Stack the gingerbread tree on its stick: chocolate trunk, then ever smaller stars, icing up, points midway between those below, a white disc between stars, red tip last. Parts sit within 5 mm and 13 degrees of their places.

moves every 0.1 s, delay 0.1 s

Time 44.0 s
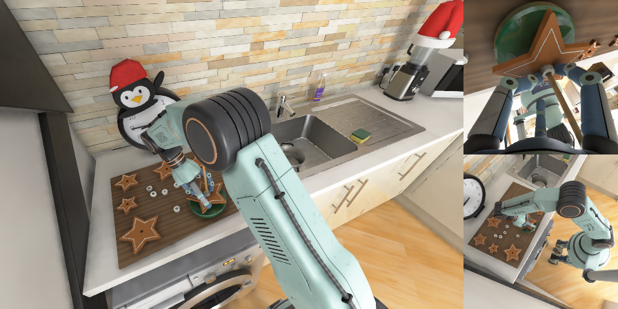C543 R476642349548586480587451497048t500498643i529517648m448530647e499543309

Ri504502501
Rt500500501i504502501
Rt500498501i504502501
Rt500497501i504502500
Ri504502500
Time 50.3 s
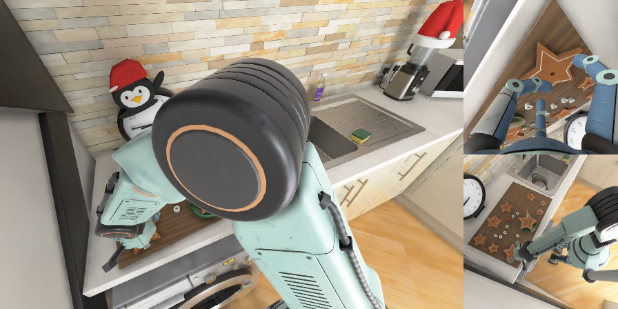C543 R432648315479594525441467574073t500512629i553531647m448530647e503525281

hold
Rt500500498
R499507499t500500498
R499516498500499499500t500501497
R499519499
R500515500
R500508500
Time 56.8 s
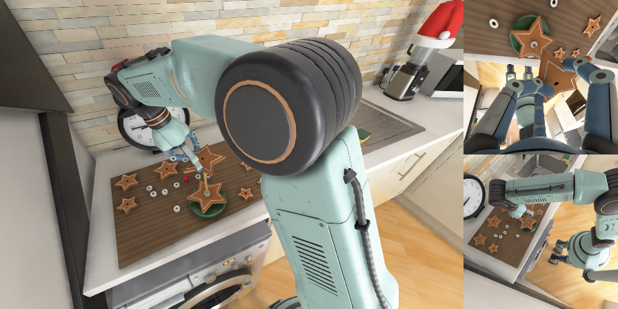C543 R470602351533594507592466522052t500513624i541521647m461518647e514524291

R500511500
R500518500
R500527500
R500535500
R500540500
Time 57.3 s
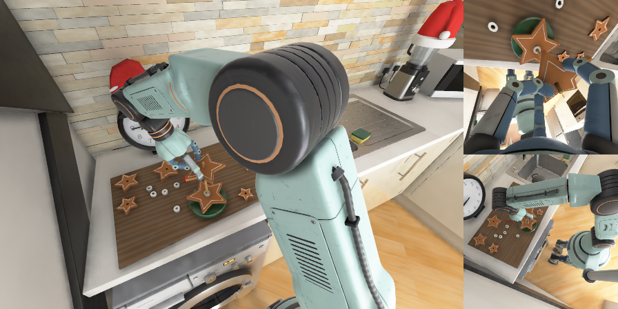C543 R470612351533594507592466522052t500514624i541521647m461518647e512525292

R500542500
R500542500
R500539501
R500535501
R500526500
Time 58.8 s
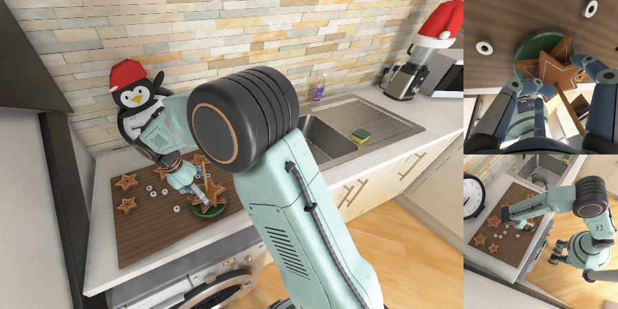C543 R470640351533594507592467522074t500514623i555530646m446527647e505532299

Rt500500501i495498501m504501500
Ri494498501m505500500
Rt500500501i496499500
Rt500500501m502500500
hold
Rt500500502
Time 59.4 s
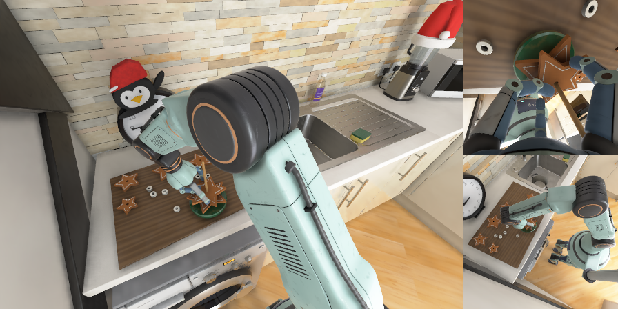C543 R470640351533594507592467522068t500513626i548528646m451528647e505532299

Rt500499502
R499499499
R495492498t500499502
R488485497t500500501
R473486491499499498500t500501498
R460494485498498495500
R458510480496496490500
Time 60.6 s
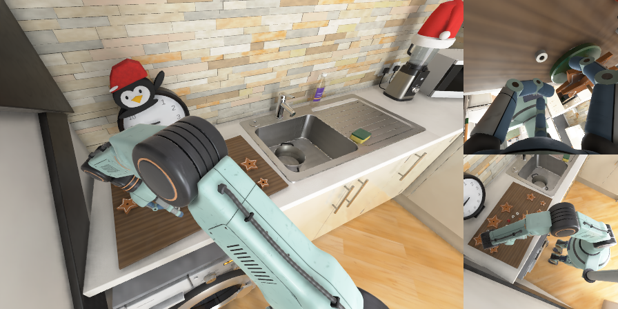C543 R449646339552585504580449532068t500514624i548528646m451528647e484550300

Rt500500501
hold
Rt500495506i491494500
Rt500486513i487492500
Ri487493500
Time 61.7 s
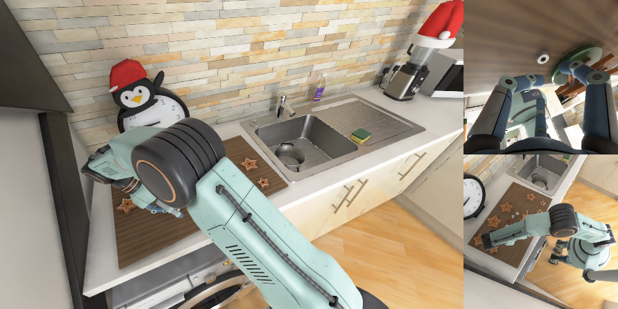C543 R449647339552585505580449533049t500498641i534520647m451528647e483551300

Rt500494505
hold
hold
Rt500506496
Rt500507496
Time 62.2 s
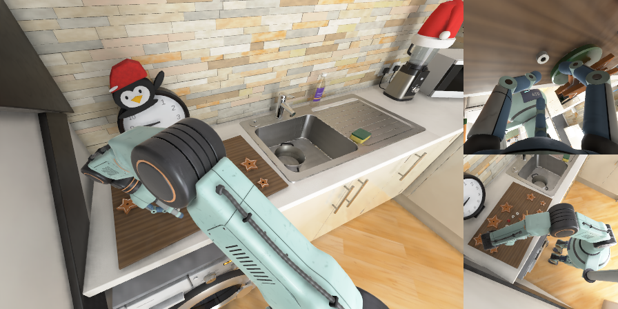C543 R449647339552585505580449533053t500492647i534520647m451528647e483551300

hold
hold
hold
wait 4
R501510500
R502519500
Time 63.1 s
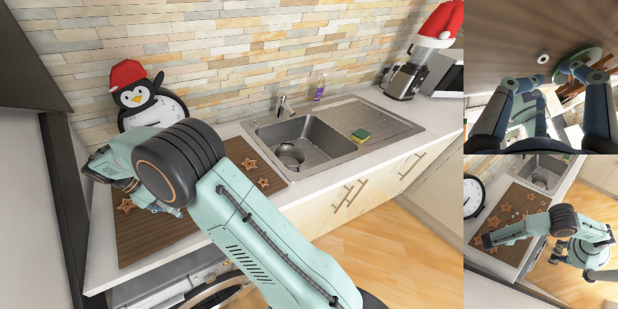C543 R449647339552585505580449533048t500499643i534520647m451528647e483551300

R501520500
R500515500
R500508500
hold
hold
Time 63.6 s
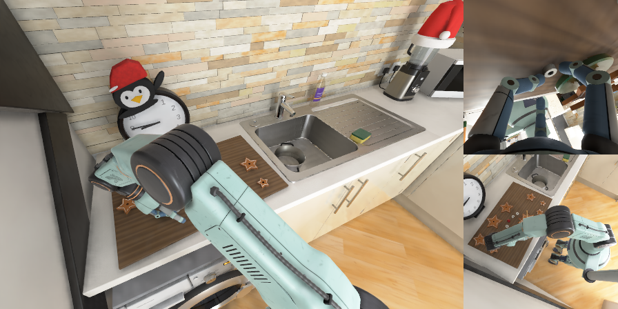C543 R449655339552585504580449533048t500499643i534520647m451528647e481554301

R500500500i497498500
Ri498499501
Ri498499501
Ri498499501
Ri497498501
Ri497498500
Ri497498500
Ri496497499
Rt500499501
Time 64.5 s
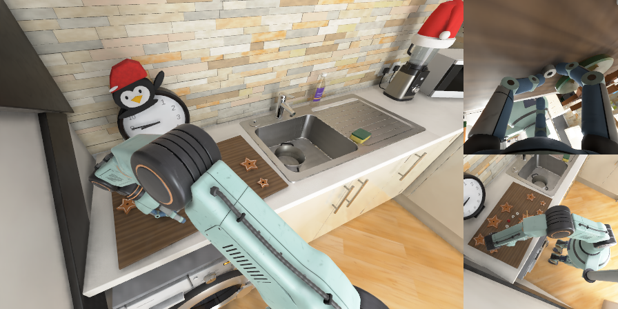C543 R449655339552585505580449533045t500499643i530517648m451528647e481554301

Rt500498502
Rt500497502
hold
Rt500497501
hold
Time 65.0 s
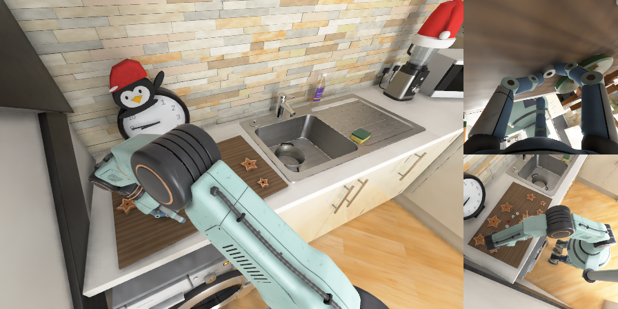C543 R449655339552585505580449533045t500498644i529516648m451528647e481554301

hold
Rt500498501
hold
R500500500t500499501
R500495500t500500501
R500488500
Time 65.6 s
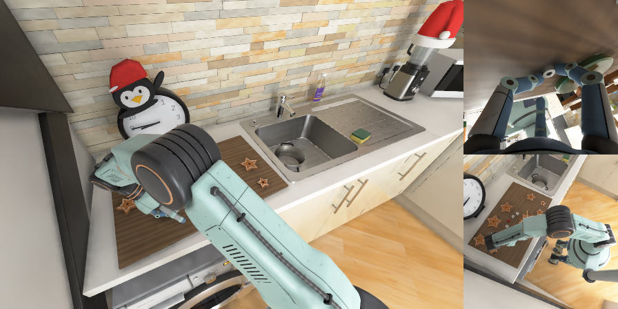C543 R450654339552585504580449533046t500497644i529516648m451528647e482554301

R503475501499502500500t500502499
R507463503499504500500t500503498
R513454506500507500500
R517451507500510500500t500502498
R519449508500512500500
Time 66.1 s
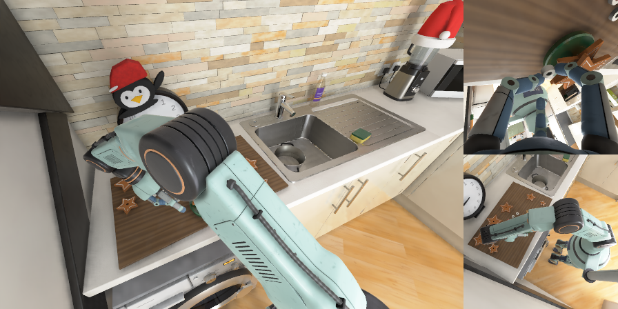C543 R453637341552585500582450527044t500498643i529516648m451528647e487547300

R520449508500512499500t500500499
R520449507500511499500
R520449508500511499500
R524453509500512499500
R527461511499512499500
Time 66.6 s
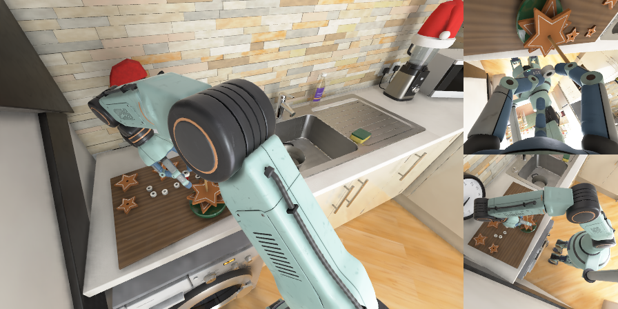C543 R464609345551585489586450508045t500498642i529516648m451528647e499536299

R528475511499510499500
R525490510500507500500
R515498506500504500500
hold
R500501500500500499500
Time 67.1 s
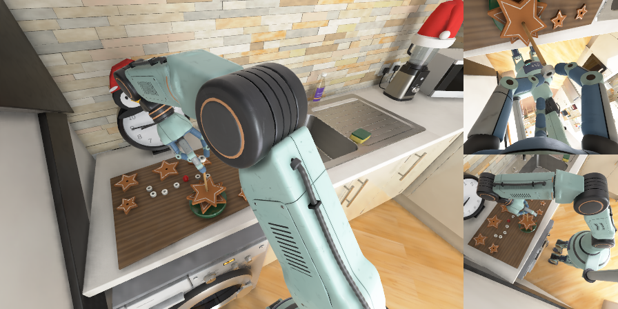C543 R476600349548586481587450496045t500498642i529516648m451528647e507532300

hold
hold
R500501500
R500503500
R500505500
R500507500
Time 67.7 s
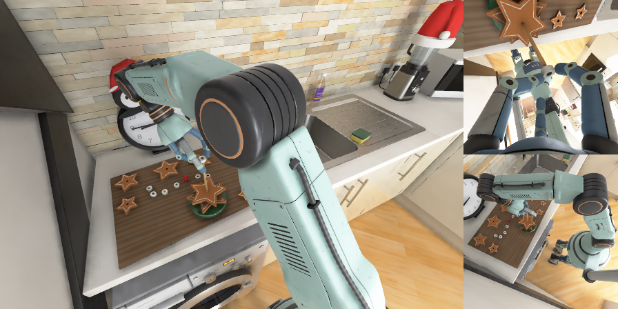C543 R476601349549585482586449496045t500498642i529516648m451528647e507532301

R500508500
R500510500
R500516500
R500523500
R500532500
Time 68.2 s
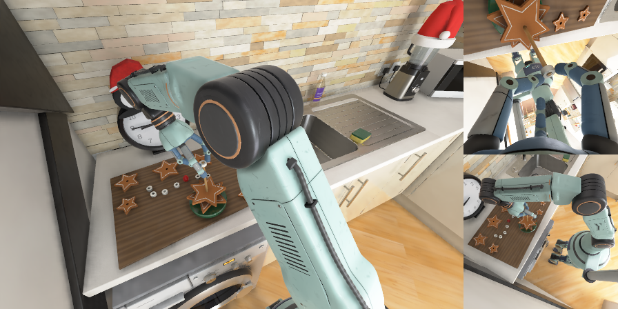C543 R476606349549585482586449496045t500498642i529516648m451528647e506533301

R500538500
R500541500
R500541500
R500537500
R500533500
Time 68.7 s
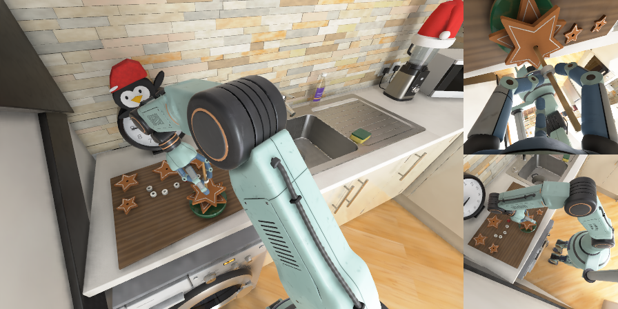C543 R476626349549585481586449496045t500498642i529516648m451528647e502538305

R500525500
R500516501
R500506500
hold
R500500500
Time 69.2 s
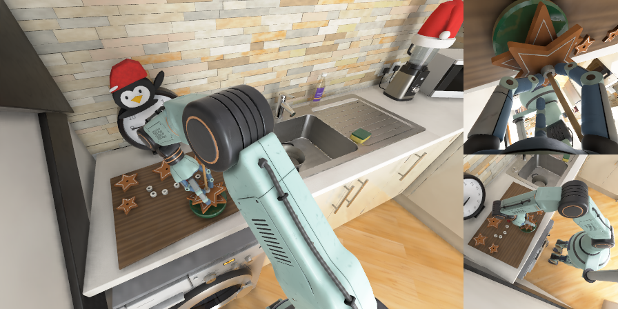C543 R476638349549585482586449496045t500498642i529516648m451528647e500541308

hold
Rt500501500i503502500
Rt500502500i504502501
Rt500503500i504502501
Rt500502500i504502501
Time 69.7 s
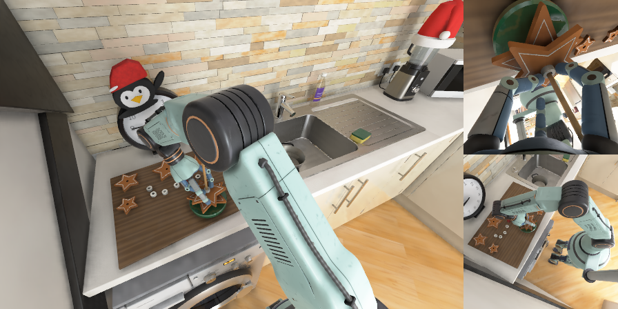C543 R476638349549585482586450496046t500499643i531518648m451528647e500541308

R500500500t500500501i504502501
Rt500498501i504502501
Rt500497502i504502501
Rt500498500i504502500
Ri504502500
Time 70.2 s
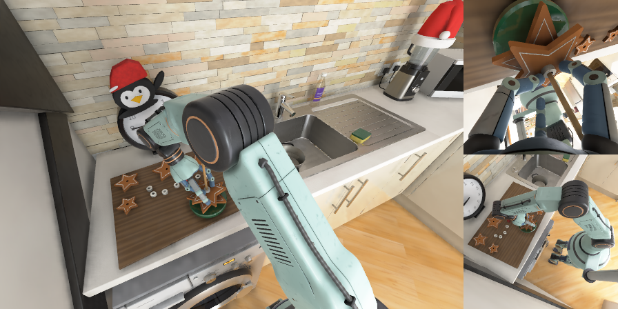C543 R476638349549585482586450496049t500499644i536520649m451528647e500541308

Ri504502500
Rt500499499i503502500
Rt500499500i503502500
Ri503502500
R499499501t500502500i510506498
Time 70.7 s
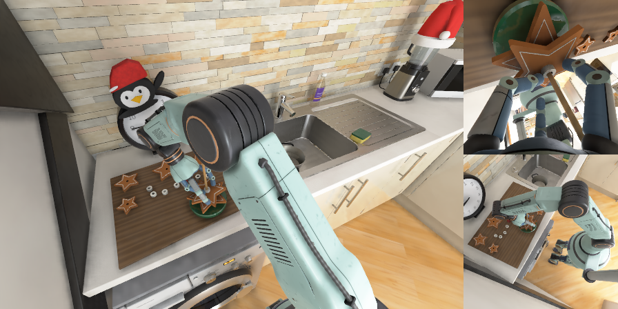C543 R476638349549585482586450496054t500497643i541523649m451528647e500541308

R496491503t500503499i509505498
R491484507
R482485514500497500500t500501500
R476491518500494501500i501501499
R478497515499489502500t500499500
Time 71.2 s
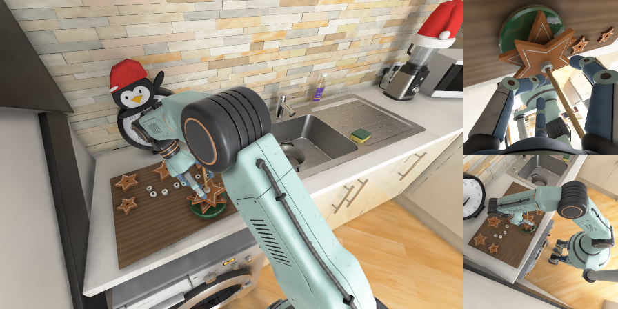C543 R472633353549585482586450498060t500500642i550528647m451528647e498543309

R484501508499484502500
R487502505500481502500
R488503505500481503500
R487504505499481503500
R487505505499481503500
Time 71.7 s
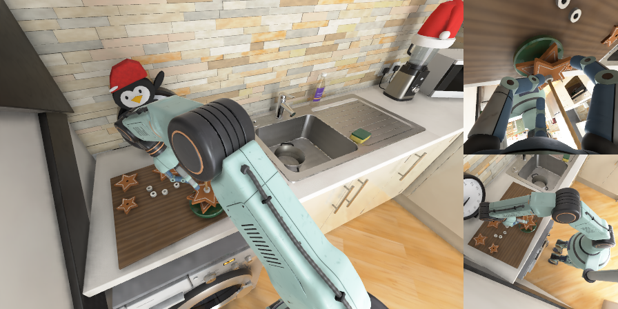C543 R462633359549587497585454526060t500499642i550529647m451528647e493547307

R487505505499482503500
R487504505499481502500
R488504506499481502500
R489504506500482503500
R489504506499482503500
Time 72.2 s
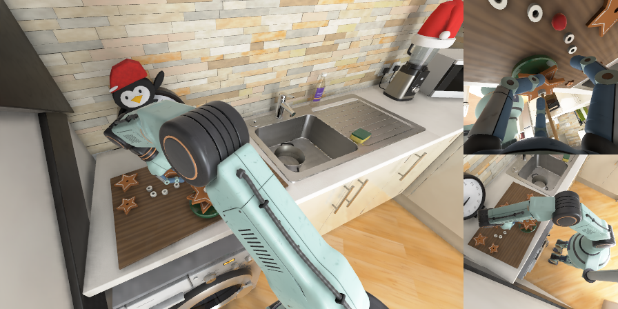C543 R455635362544589512572458555060t500499642i550529647m451528647e492546305

R489505507499481503500
R489505508499481503500
R490505508499481503500
R491505508499482503500
R491505509500482503500
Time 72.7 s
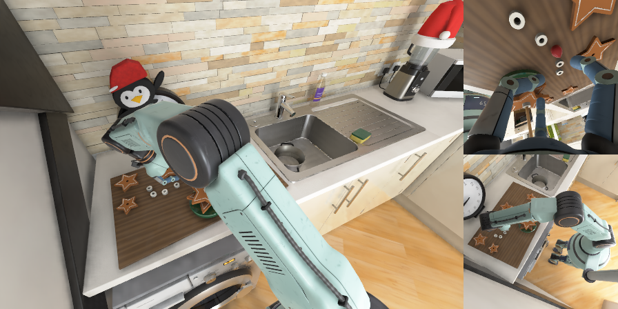C543 R448638366533592524549462578060t500499642i550529647m451528647e492545304

R491505509500482503500
R492505510499481503500
R492505511499481503500
R492506511499481503500
R492506511499481503500
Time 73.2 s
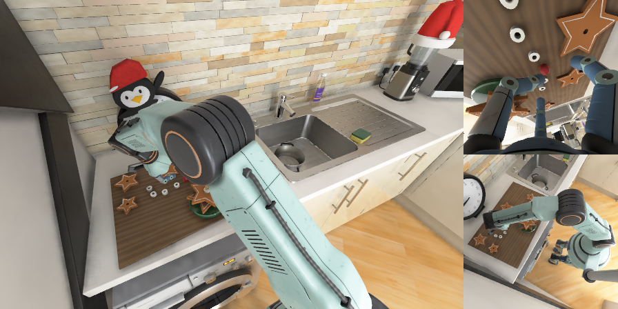C543 R443641372518593531521465591060t500499642i550529647m451528647e494544304

R493506511499482502500
R493506511499482502500
R493506511499481503500
R493506511499481503500
R493506511499482503500
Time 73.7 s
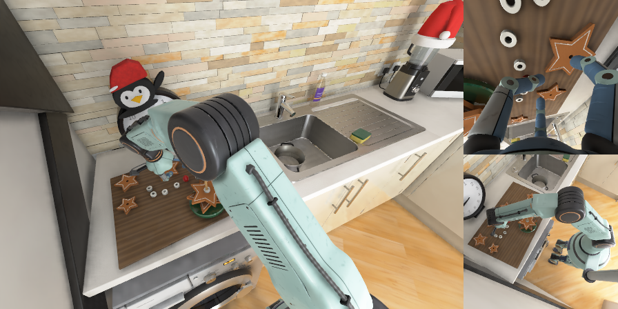C543 R439644378503594533489467594060t500499642i550529647m451528647e496544307

R492506511499481503500
R492506511499481503500
R493505512499481503500
R493505511499482503500
R496503507500489502500
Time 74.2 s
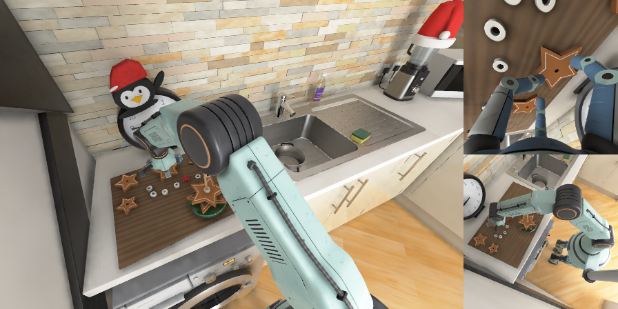C543 R434647383489595530462468587060t500499642i550529647m451528647e497546311

hold
hold
hold
Rt500508494
Rt500511492
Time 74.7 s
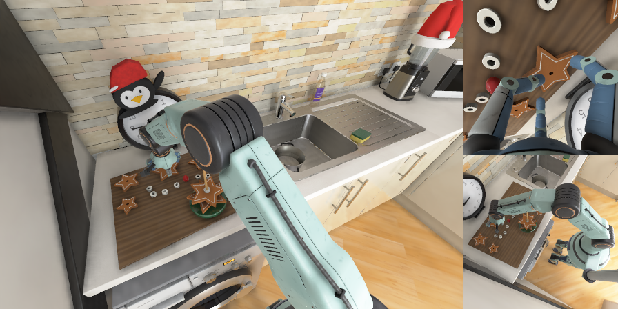C543 R433648385484594529454467583060t500499642i550529647m451528647e497547312

hold
hold
hold
Rt500501499
Rt500500499
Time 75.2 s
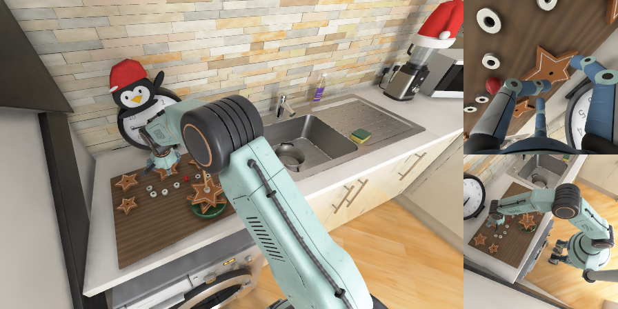C543 R433648385484594529454467583067t500510635i550529647m451528647e497547312

Rt500500498
hold
hold
R499510500t500500498
R499519499
R500519499t500501498
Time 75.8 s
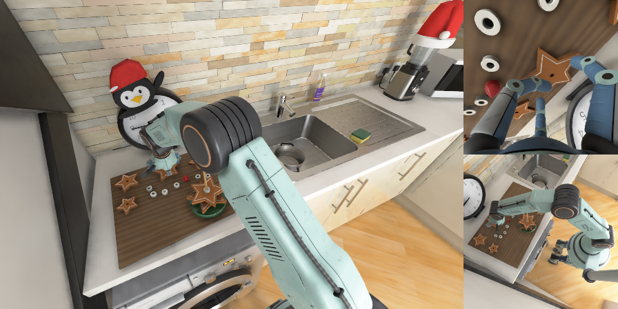C543 R433651385484594529454467583067t500510632i550529647m451528647e497548312

R500514499t500502497
R500507500t500502497
Rt500502497
Rt500501497
R500500500
Rt500500499i491495500m508495500
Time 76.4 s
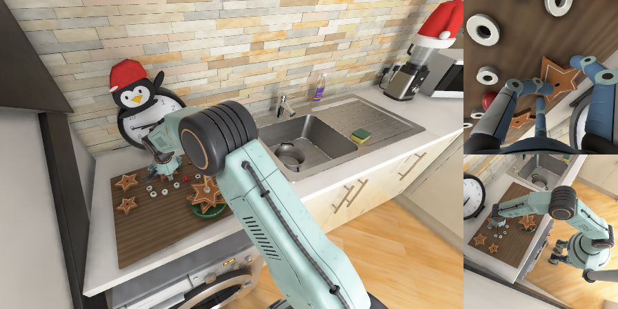C543 R433655384484594529454467583068t500513626i550529647m451528647e496551314

Ri486492500m514492500
Rt500500501i486492500
Ri488493500m512493500
Rt500500501i488493499m512493499
Ri488493499m513493499
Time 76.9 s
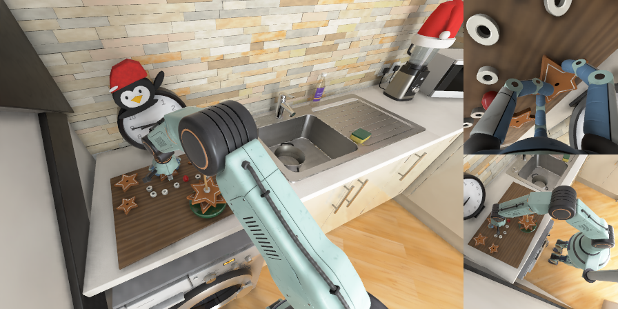C543 R433655385484594529454467583050t500513627i538521647m462521647e496550314

Rt500500498i488494498m513494498
hold
Rm512496498
Rt500500498i488496498
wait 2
R500497499
R501491499
R503479498499502500500
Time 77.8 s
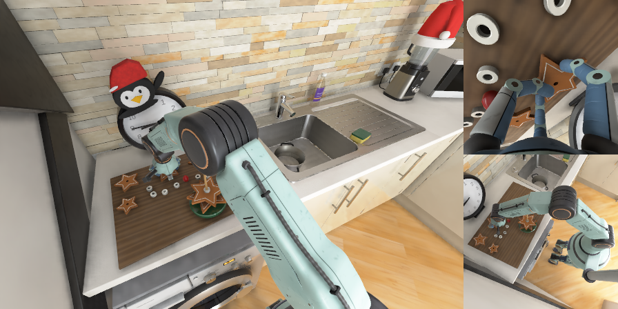C543 R433654384484594529454467583048t500513623i538518647m463518648e496549313

R506470495499506500500
R512466490500512500500
R516467485500516500500
R518467483500518499500
R518468484500518499500
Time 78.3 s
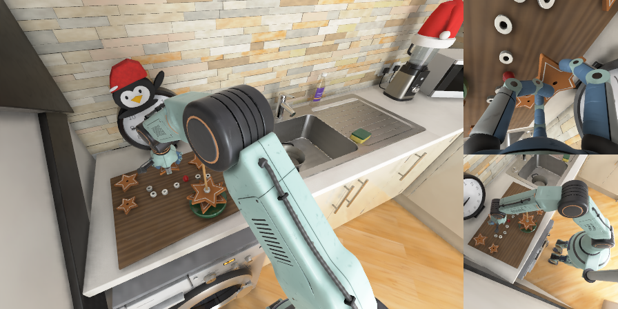C543 R439638380489594531471467590048t500513623i537518647m463518648e502538305

R519468485500519500500
R519468484500519500500
R518468484500518499500
R518468484499518499500
R518469485499518499500
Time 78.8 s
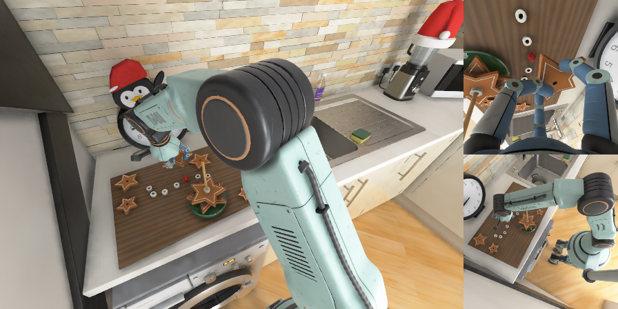C543 R448622372500594533500467594047t500513624i537518647m463518648e508529297

R518469485500518499500
R518468484500518500500
R518468484500518500500
R518470485500519499500
R518474485499519499500
